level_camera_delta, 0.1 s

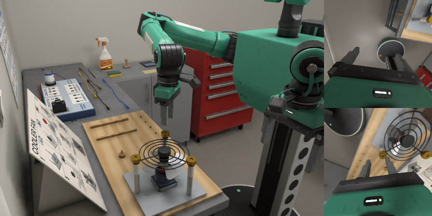R 20 404 740, -1 100 0, -38 0 -93, 44. L 284 342 473, 0 100 0, -45 0 89, 110. Base. Camera 605, 0 44 90, 100 -1 0

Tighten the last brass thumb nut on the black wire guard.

R515480547500500500500 L500500501500500500500
